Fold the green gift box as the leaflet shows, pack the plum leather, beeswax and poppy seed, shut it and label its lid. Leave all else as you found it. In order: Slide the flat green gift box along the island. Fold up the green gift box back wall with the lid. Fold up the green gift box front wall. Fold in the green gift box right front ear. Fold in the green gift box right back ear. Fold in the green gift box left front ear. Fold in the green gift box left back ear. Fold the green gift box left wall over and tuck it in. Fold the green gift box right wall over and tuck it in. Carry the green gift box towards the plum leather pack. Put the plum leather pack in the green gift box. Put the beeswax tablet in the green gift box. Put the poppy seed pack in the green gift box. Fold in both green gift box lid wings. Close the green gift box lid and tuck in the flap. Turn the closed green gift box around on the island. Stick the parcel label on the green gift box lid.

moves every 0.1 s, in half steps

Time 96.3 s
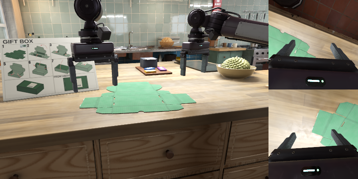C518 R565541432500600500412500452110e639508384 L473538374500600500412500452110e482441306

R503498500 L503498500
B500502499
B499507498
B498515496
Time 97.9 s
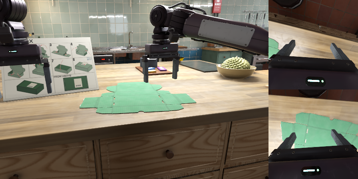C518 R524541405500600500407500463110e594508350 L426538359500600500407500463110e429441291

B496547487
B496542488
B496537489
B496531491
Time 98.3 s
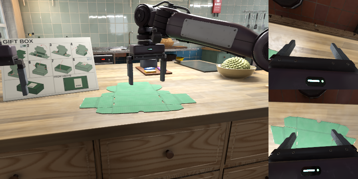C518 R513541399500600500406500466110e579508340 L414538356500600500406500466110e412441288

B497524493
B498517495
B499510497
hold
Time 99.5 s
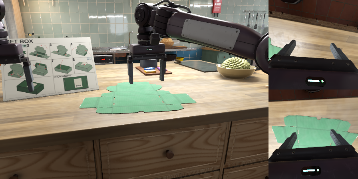C518 R514541401499600509403501474097e578509336 L416537365499600507405501470106e404442291

R553494543519516506460 L572490579516504503496
R550494543520516504460 L570492578516506503496
R546492542521514503473 L567492576516506503500e512508560
R546492542520514504485 L567492576516504503500e515506563
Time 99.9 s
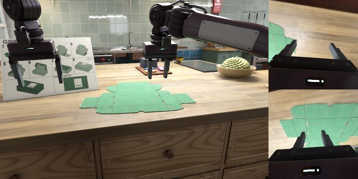C518 R525539411498597524401501486046e589509337 L431536382497598518403502474102e406444303

R547490543513512503500 L568492577517504504500e518510562
R548490546505508504500 L570492575517506504497e524512565
R545488549497504503500 L570492578516506503500
R544490550493500502496 L570490578516504503500
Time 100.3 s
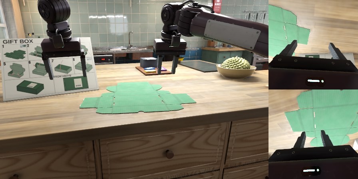C518 R534537421496596526400499491042e589509337 L446535400495595530403502478099e411446317

R544490550490500502500 L568492577516504503500
R540490545489500504500 L564492570516504503500
R525492526493500502500 L540494542
Re482496508 L515496510504502501500
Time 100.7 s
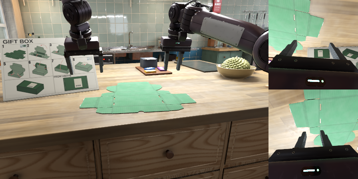C518 R541536430494598520400496491042e581509340 L456534413494592538402502480099e417449328

R503496497
Re485498503
R509496508497500500497 L512498513503500500497
R525494532493500502500 L541496548509502502500e529504540
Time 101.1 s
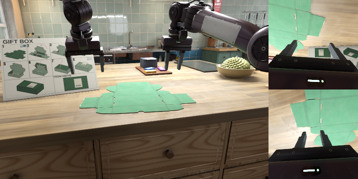C518 R542535431495598518400496491042e578508340 L458533414494591540402502481099e418449329

R530492542493500502500 L551494557512504502500e535502545
R519496524e477490527 L532496533
Re481494513
R499496492500500500500
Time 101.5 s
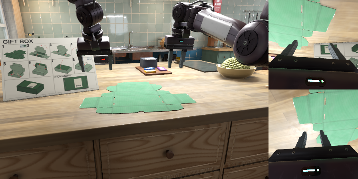C518 R546535436494599516400495491039e573506345 L464533421494590544402502482096e422449334

R501494496e487492512 L501494496
R516492519496500502500 L525496526506502502500
R529488543490498502500 L550496558512504502500
R527494536e484478549 L544498550509502502500
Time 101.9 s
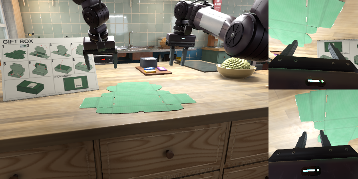C518 R549533441493599512401494491039e569504350 L470532428494587548401502484096e426450339

R514498515497500500500e488486526 L520498520
Re488492514
hold
R505492504499500502497e494484526 L509494508504502501497
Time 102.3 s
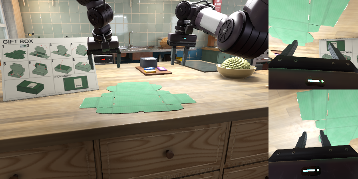C518 R550533442493599511401494491039e566502353 L471532429494587549401502484096e428451340

R522490532493500502500e499470557 L538494545510504501500
R528490545492500501500e505464565 L551496557512504502500
R521496528494500500500e503476542 L533498536
Re499488520
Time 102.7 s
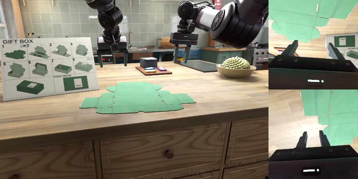C518 R554532450492600506401493491036e565496363 L479532439494584554401501486093e434452346

R503492500500500500500 L506494502503500500500
R513484522496500502500 L529492530509502502500
R528482545492500501500e531452571 L556492561513504503497e564504542
R532488551490500502500 L570494578516506503500e580506545
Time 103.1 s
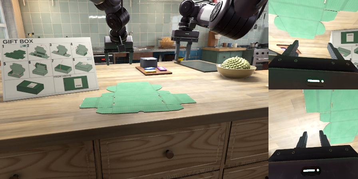C518 R557529456492600502401492491036e567491371 L486530448494580560401501488090e441452350

R526492541493500502500 L569494580516506503500e578506538
R514494517 L556494561513504503500e572508530
L540490539512502502500e557506520
L515492513
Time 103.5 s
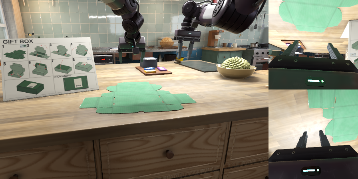C518 R561529460491600499401491492036e571486377 L498530461494574567400500491090e455453357

hold
hold
hold
hold
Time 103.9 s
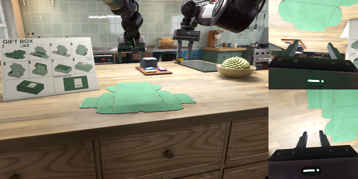C518 R560529460491600499401491491036e571486377 L497530461494574567400500491090e456453357

L503498497
R501494493 L502496494
hold
hold
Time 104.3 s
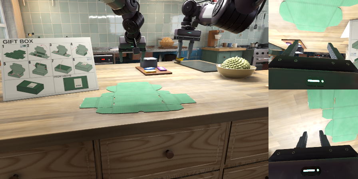C518 R560528460491600500401491491036e571487376 L498530461494574567400500491090e456453357

R498496496
hold
hold
hold
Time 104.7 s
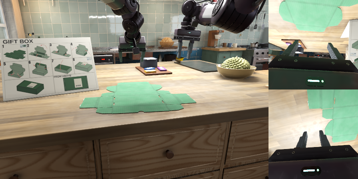C518 R561528460491600499401491491036e571487377 L498530461494574567400500491090e456453357

R496492502503500500500
R492482512508500499500
R489472522516502500500
R484464531521502500500
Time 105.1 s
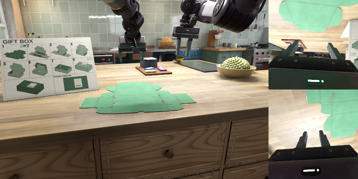C518 R559524464491599508401492492036e571486377 L498530461494574567400500491090e456453357

R477456536524502500500e517484520
R469446539527502502500e519480524
R459438542530500505500e522480521
R451432539533498505500e526480519
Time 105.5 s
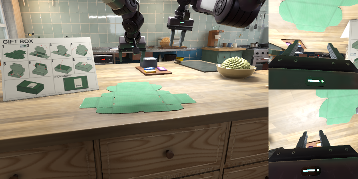C518 R551513474489595529401492491036e574484380 L498530461494574567400500491090e456453357

R440430530532494506500e527480521
R435432518529492509500e527478521
R434440507525490508500e531476522
R434450494522488505500e533474523
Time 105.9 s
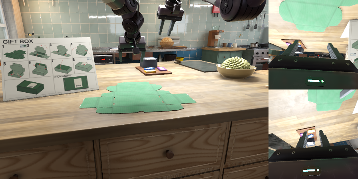C518 R539501478483588545402490484036e579480384 L498530461494574567400500491090e456453357

R437466478515486505500e534474521
R439482464507484504500e536472520
R448500453500484503500e537470518
R467504459500488500500e541466519
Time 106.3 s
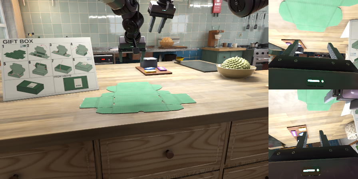C518 R526497472476584549404489472036e587475387 L498530461494574567400500491090e456453357

R488498480503492497500e544458522
R507494498505496497500e548452520
R522500505505500497500e551450517
R531512503503502497500e552450513
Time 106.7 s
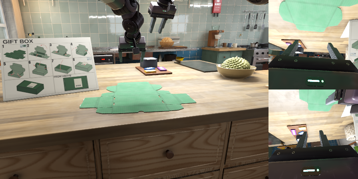C518 R528498471478583551405493470036e598466391 L498530461494574567400500491090e456453357

R541522498498502496500e549452508
R548528493495502496500e547454503
R555536491494504498500e545458499
R560540488491506498500e542460497
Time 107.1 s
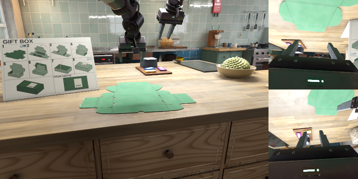C518 R539506470481585549404495473036e610456392 L498530461494574567400500491090e456453357

R565542485490506497500e539462494
R568542482488508498500e536468491
R568542479487508500500e533476489
R565540476487508500500e528480489
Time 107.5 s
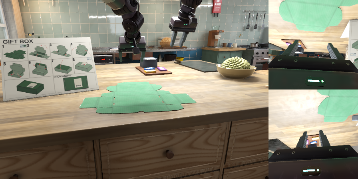C518 R552514467485589543403494478036e620449389 L498530461494574567400500491090e456453357

R560536475487508500500e523480491
R554530477490508499500e522484490
R547526479492508501500e514490493
R538522480492508501500e510492495
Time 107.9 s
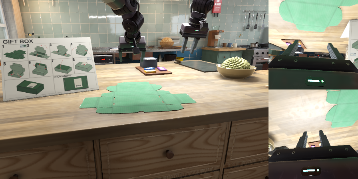C518 R565522463487592536401492485036e627445386 L498530461494574567400500491090e456453357

R528516482494506500500e504494498
R519508487496502502500e504494498
R511504491497502500500
hold
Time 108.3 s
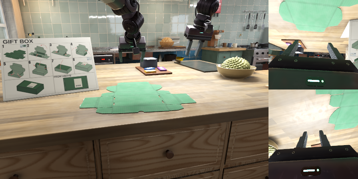C518 R570525461488594533401491489036e629443385 L498530461494574567400500491090e456454357

hold
hold
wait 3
R495498496
hold
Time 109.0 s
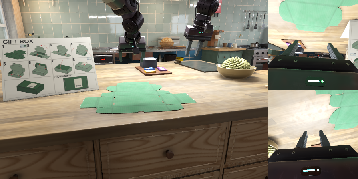C518 R570525461488594533401491489036e629443385 L498530461494574567400500491090e456453357

hold
hold
L498500496
R498508496e493510505 L498508496e507512501
R498522496e493526505 L500522494e507526501
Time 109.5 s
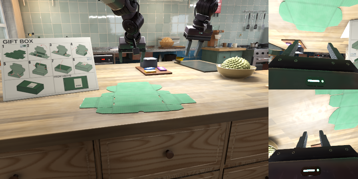C518 R569525461488594533401491489036e629444385 L498530461494574567400500491090e456454357

R500536497e493538505 L498536496e509538502
R500546497e493546505 L497546497e509546502
R500552497e493550505 L498552499e510550501
R498546496e493548505 L500546497e509548502
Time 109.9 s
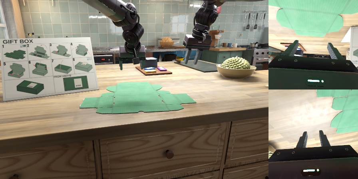C518 R569536461488594533401491489036e628453385 L498541461494574567400500491090e457464357

R498540496e493546505 L500540494e507546501
R498536496e493542505 L498536493e504544501
R500540497e493544505 L497540495e507544501
R500540497e493544505 L497540497e509544502
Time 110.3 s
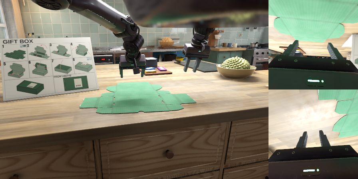C518 R569544460488594533401491489036e628463385 L498549460494574567400500491090e456473357

R500540497e493544505 L500540497e509544502
R498534496e495542503 L500536497e506542502
R498526496e495540503 L500526497e503538503
R500512497 L498512496
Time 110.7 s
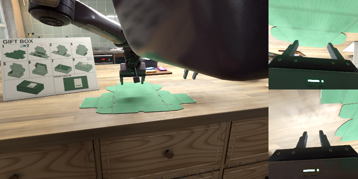C518 R569554460488594533401491489036e629472385 L498559461494574567400500491090e456482357

hold
hold
R498500496
hold
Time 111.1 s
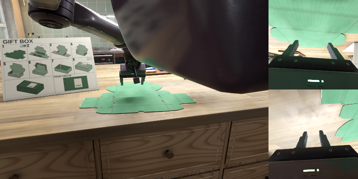C518 R569554460488594533401491489036e629472385 L498559460494574567400500491090e456482357

hold
R497500497497500500500 L498510499
R495500496494500500500 L499524502500502500500
R493500496493500499500 L500530500
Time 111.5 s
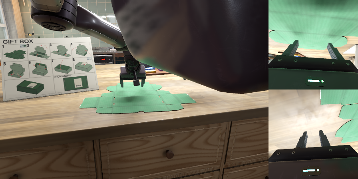C518 R569554460487594531401490489036e628472386 L498562461494574567400500492090e457484357

R491502498488498498500 L497526497
R490504497488498498500 L498522496
R490504497488500498500 L498518496
R493504496487500500500 L500516494
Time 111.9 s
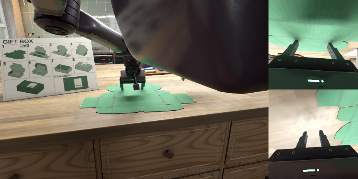C518 R567555460488597522401491489036e622473389 L498566462494574568400500492090e459486357

R491506498487500500500 L500518494
R490508499487500497500
R490506499487500497500 L500520494
R490504499487500500500 L510520488
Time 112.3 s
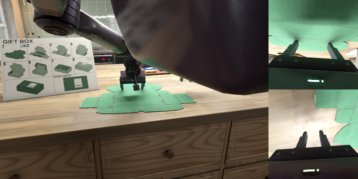C518 R565557460490599512401491490036e615473393 L498566462494573568400500492090e459487357

R492504501487500500500 L525518480
R493506499488500498500 L547520467
R493504496488500498500 L563520457e524510502
R494502495488500498500e450492515 L571520450e529510503
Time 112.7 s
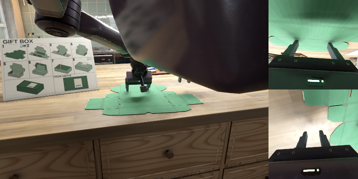C518 R563558460490599502401491491036e607473395 L506566457494572569400500491090e460487357

R494502498492500501500e454490514 L572520453e531512503
R496500499494500500500 L570520455e534516503
L572520453e536516501
L565520455
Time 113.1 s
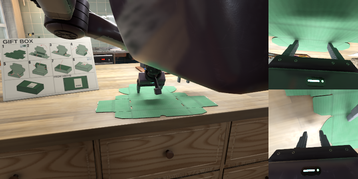C518 R562558460490600499401490491036e601471397 L520566449493572569400500491089e464489357

L552520463
L535520472
L520520480
hold
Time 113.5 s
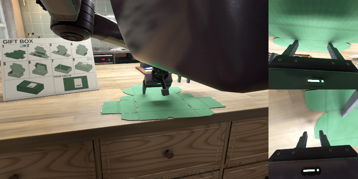C518 R563559460490600499401490491036e601471397 L525566447493572569400500491090e467490357

hold
R498504496 L507518485
R495510496 L506518481
R493516496e482500503 L505518478
R490518497e479500503 L502518476
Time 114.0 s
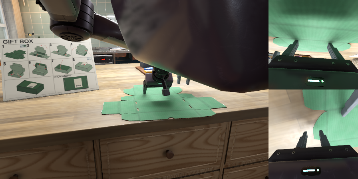C518 R562560460490600499401490491036e600472397 L525566446494572569400500491090e467490357

R488518495501498498500 L501518474
R491518495 L500518476
R491516495 L497518482
R493512496 L496518489
